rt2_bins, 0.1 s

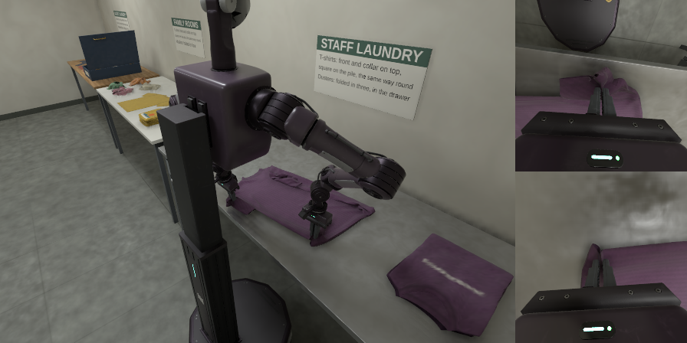R 266 -212 842, -6 -1 -100, -13 99 0, 6. L 145 175 871, 23 0 -97, -1 100 0, 3. Base. Camera -429 -747 1693, 52 66 -54, 77 -64 -4

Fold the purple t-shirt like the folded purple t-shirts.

0 131 128 132 128 130 128 240 134 128 136 128 131 128 244 128 128 128
